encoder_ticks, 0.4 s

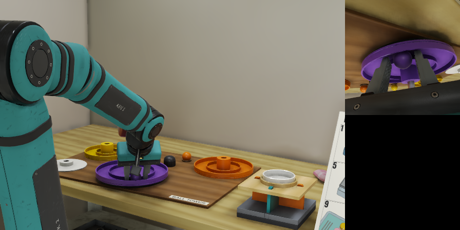R joints -33 -18 134 31 37 -52, 435 320 42, 26 53 -81, -90 44 0, 40. Camera -343 -861 507, 59 78 -21, 80 -61 1
1677,1844,3567,2399,2464,1459,40

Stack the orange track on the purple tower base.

1711,1859,3486,2321,2524,1571,40
